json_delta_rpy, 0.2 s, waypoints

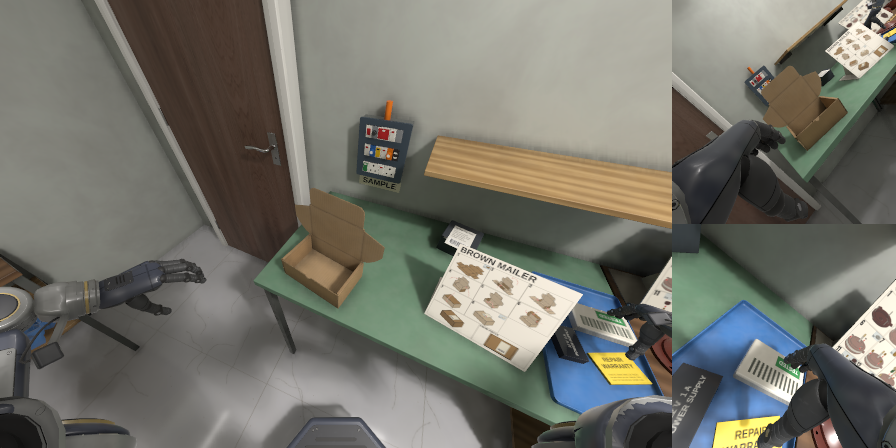R 344 -741 68, 1 0 -100, 89 -46 1, 96, tips 15 -11 123, 21 105 125, 4 105 125, -13 106 121, -28 104 103. L 382 349 200, 28 -31 -91, -58 69 -42, 85, tips 15 3 124, 21 -96 126, 4 -96 126, -12 -98 122, -27 -95 107. Base. Head 0 43. Camera 114 -4 668, 73 0 -68, 0 -100 0

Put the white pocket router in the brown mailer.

{"right": {"position": {"x": -0.7, "y": 0.4, "z": 0.9}, "rotation": {"roll": -0.1, "pitch": -0.1, "yaw": 0.0}, "thumb": {"thumb_x": 0.0, "thumb_y": -0.1, "thumb_z": 0.3}, "index": {"index_x": 0.1, "index_y": -0.1, "index_z": 0.0}, "middle": {"middle_x": 0.0, "middle_y": 0.2, "middle_z": 0.0}, "ring": {"ring_x": 0.0, "ring_y": 0.2, "ring_z": 0.0}, "little": {"little_x": -0.1, "little_y": 0.0, "little_z": 0.0}}, "left": {"position": {"x": -0.3, "y": 1.2, "z": -0.3}, "rotation": {"roll": -0.1, "pitch": 0.1, "yaw": 0.0}, "thumb": {"thumb_x": 0.1, "thumb_y": -0.1, "thumb_z": 0.0}, "index": {"index_x": 0.0, "index_y": -0.2, "index_z": 0.0}, "middle": {"middle_x": 0.0, "middle_y": -0.2, "middle_z": 0.0}, "ring": {"ring_x": 0.0, "ring_y": -0.2, "ring_z": 0.0}, "little": {"little_x": -0.6, "little_y": -2.6, "little_z": -1.3}}, "base": {"forward": -5.2, "left": -29.4, "turn_left": 3.0}}
